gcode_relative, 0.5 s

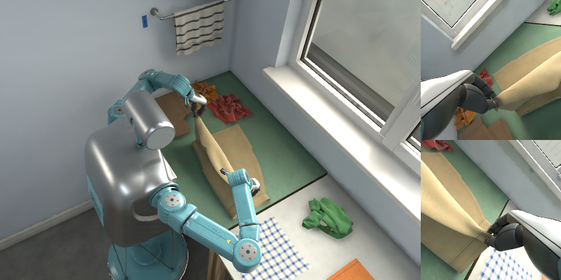R 424 -254 937, -16 0 -99, 99 0 -16, 1, tips 16 50 122, 22 67 124, 4 66 124. L 431 181 1035, -16 0 -99, -99 0 16, 0, tips 16 -44 124, 21 -58 124, 5 -57 124. Base. Camera -119 -772 2218, 35 52 -78, 85 -52 3

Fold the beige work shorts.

T1 G91 G1 X22.1 Y-1.1 Z-14.3 A0.0 B3.9 C0.0 S0.0
T2 G91 G1 X52.6 Y-1.2 Z-23.1 A0.2 B2.6 C-0.1 S0.0
